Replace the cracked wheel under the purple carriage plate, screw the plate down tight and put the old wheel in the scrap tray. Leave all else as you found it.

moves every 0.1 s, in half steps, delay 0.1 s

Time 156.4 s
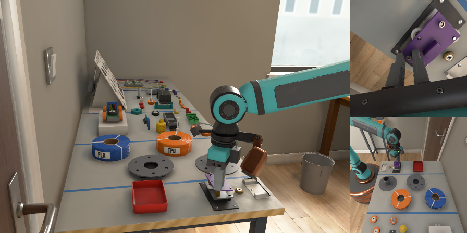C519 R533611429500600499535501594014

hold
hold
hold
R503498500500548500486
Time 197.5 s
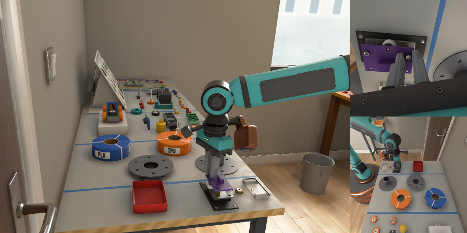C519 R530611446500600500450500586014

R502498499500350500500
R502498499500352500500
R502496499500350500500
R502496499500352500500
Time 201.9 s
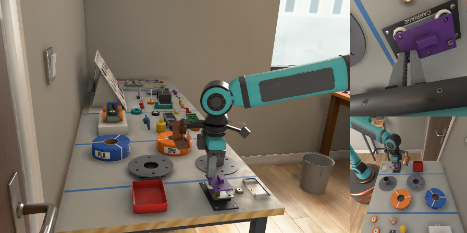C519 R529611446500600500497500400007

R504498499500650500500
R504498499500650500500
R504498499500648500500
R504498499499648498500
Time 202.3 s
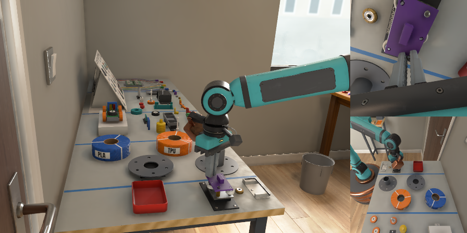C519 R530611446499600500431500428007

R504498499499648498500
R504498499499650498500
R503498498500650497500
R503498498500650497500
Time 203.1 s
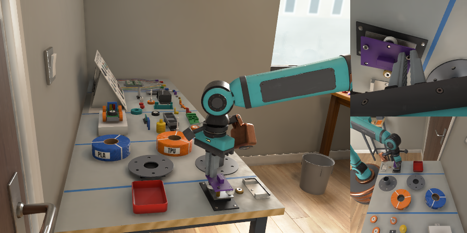C519 R530611446500600500444500583007

R502498499500604500500
R502498499500550500510
R502498499498476501507
R502498499498414501500
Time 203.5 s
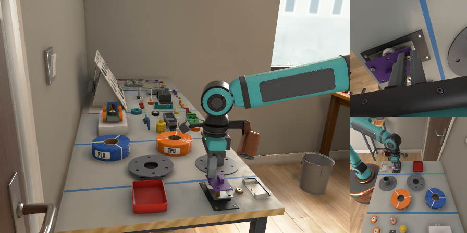C519 R530611446500600501493499600008

R503498500500374500500
R503498500500358500500
R502498499500352500500
R502496499500352500500
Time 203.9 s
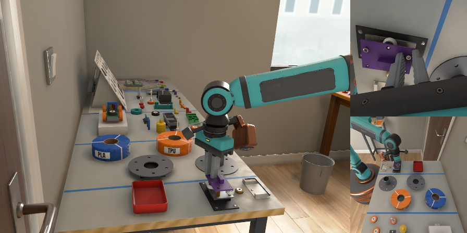C519 R530611446500600500433500574014

R502496499500352500500
R502496499500352500500
R502498499500350500500
R502498499500350500500
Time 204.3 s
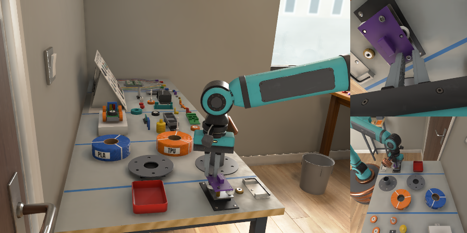C519 R530611446501600500400501500014

R503498500500350500500
R503498500500352500500
R502496499498352501500
R502496499498352501500
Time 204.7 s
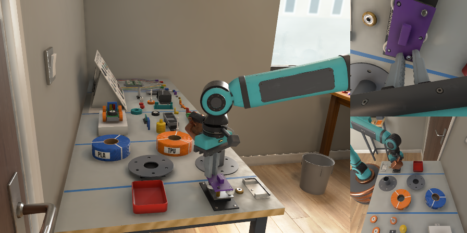C519 R530611446501600500433501426014

R502496499498350501500
R503498500498350501500
R503498500500350500500
R502498499500352500500
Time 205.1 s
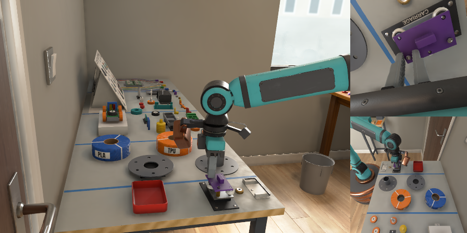C519 R530611446501600500511500401014

R502498499500352500500
R502498499498352501500
R502498499498350501500
R502496499500350500500
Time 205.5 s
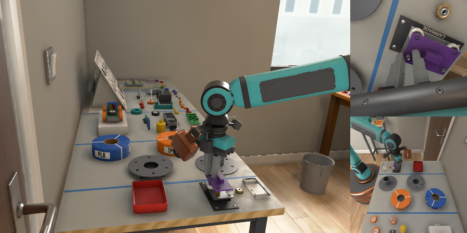C519 R530611446500600500581500441014

R502496499500350500500
R503496500500352500500
R503498500499352498500
R503498500499352498500
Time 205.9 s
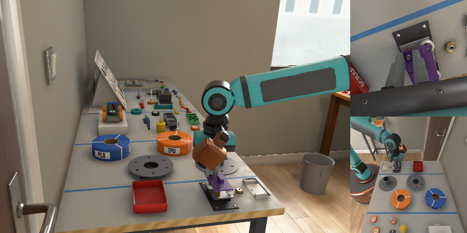C519 R530611446500600500598500521014

R502498499500350500500
R502498499500358500500
R502496499500398500500
R502498499502442499500
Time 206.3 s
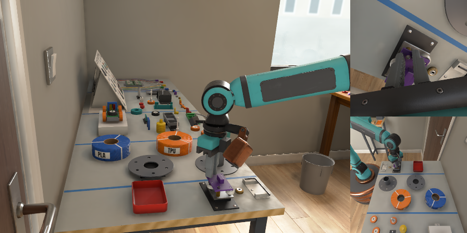C519 R530611446500600500552500586014

hold
R502498499
hold
hold
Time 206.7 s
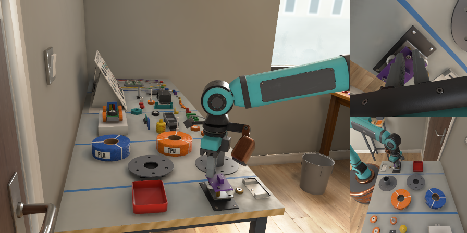C519 R530611446500600500537500593014

R502498499500548500486
R502498499500594500500
R502498499500632500500
R503498500501644502500
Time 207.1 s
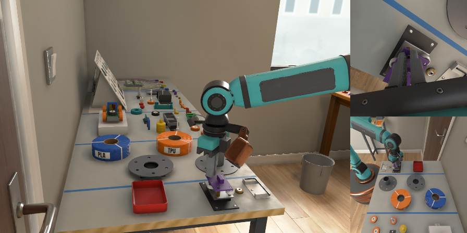C519 R530611446501600500562499578007

R503498500501648502500
R503498500500648503500
R503498500500648503500
R503498500501648502500
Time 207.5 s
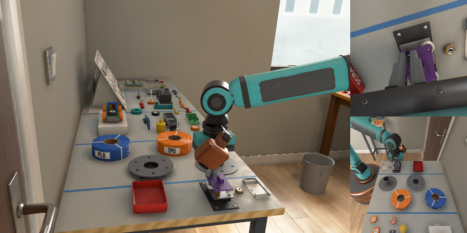C519 R530611446500600500600500507007

R503498500500650500500
R503498500500650500500
R503498500500650500500
R503498500500648500500
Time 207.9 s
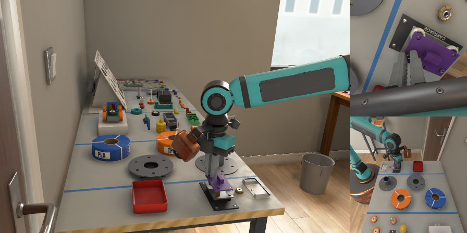C519 R530611446500600500572500431007

R503498500502648499500
R503498500502648499500
R504498499502650499500
R504498499503650500500
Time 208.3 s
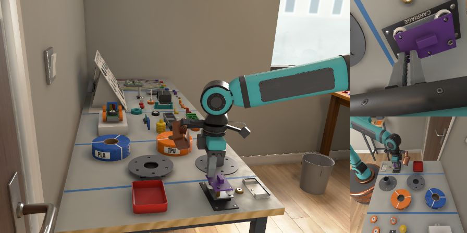C519 R530611446500600500497500400007

R504498499503650500500
R504498499502648499500
R504498499500648500500
R504498499500648500500
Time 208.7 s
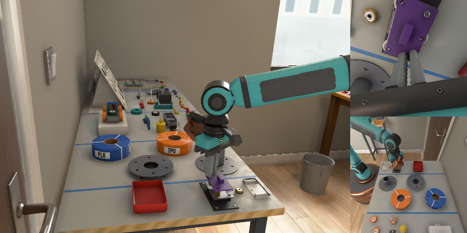C519 R530611446500600500424500435007

R504498499500650500500
R504498499499650498500
R503498498499650498500
R502498499499648498500
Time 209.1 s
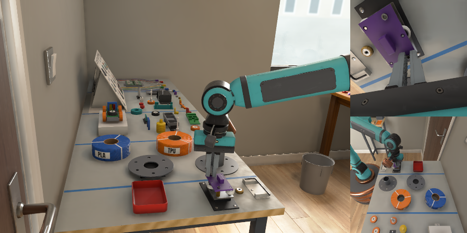C519 R530611446499600500401499514007

R502498499500648500500
R502498499500648500500
R502498499500650500500
R502498499500642500500
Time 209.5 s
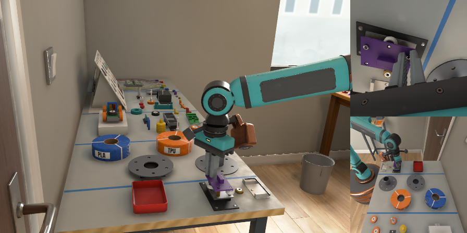C519 R530611446500600501444499583007

R502498499498602501500
R502498499498550501510
R502498499498480501507
R502498499500422500500
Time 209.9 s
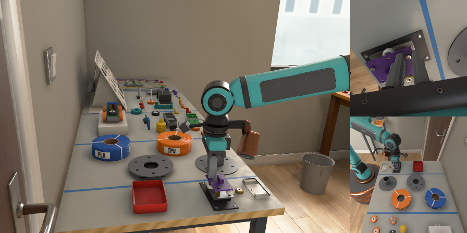C519 R530611446500600500493500600017

R503498500500384500500
R503498500500366500500
R502498499500362500500
R502498499500360500500
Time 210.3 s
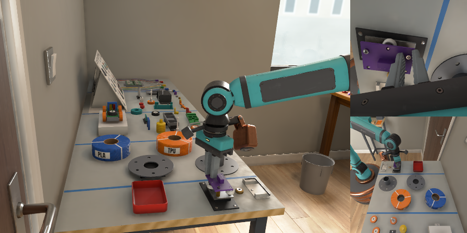C519 R530611446500600500437500577014

R502498499500362500500
R502496499500362500500
R502496499500362500500
R502496499501360502500
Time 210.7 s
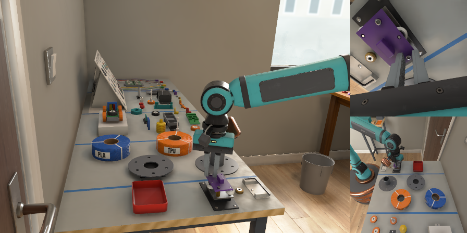C519 R530611446500600500401500510014

R503498500501360502500
R503498500501360502500
R503498500500362500500
R502498499500362500500
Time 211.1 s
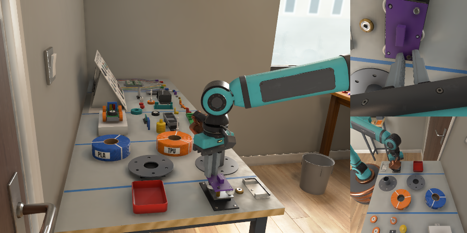C519 R530611446500600500422500437014

R502498499500362500500
R502496499498360501500
R502496499498360501500
R502496499500368500500
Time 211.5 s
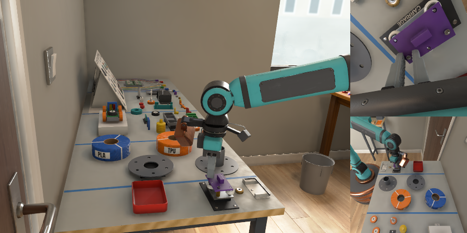C519 R530611446500600500489500401014

R502498499500404500500
hold
hold
hold
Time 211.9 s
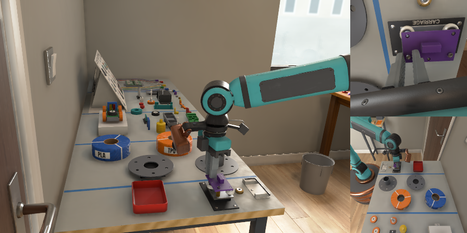C519 R530611446500600500539500408014

hold
hold
R503498500500546500486
R503498500500592500500
R503498500500630500500
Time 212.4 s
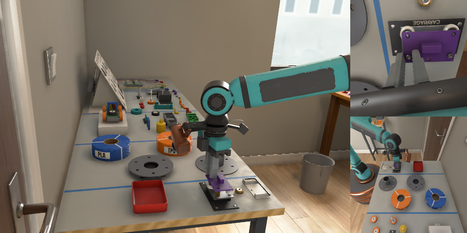C519 R530611446500600500539500408014

R502498499500642500500
R502496499500646500500
R503496500502648499500
R503496500502648499500
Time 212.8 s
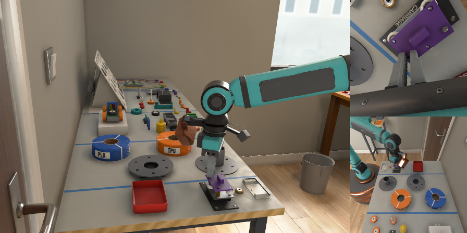C519 R530611446500600499463499407007

R503496500502648499500
R503496500502648499500
R503496500502648499500
R503496500502648499500
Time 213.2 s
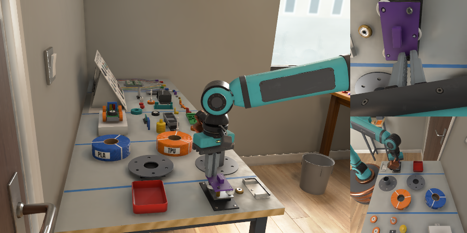C519 R530611446500600499406500465007

R503496500500648500500
R503496500500648500500
R503496500500648500500
R503496500499646498500
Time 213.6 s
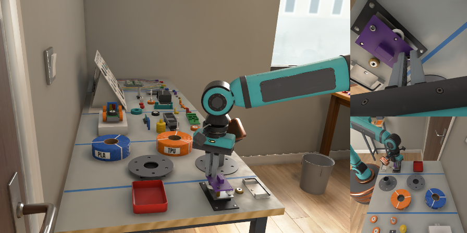C519 R530611446499600500411500546007

R502496499499640498500
R502496499499602498500
R502496499500558500510
R502496499500522500507
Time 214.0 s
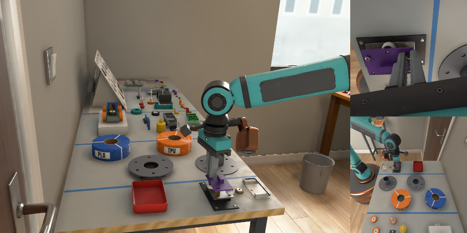C519 R530611446500600500468500595007

hold
R502498499
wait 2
R502492499
R502484499
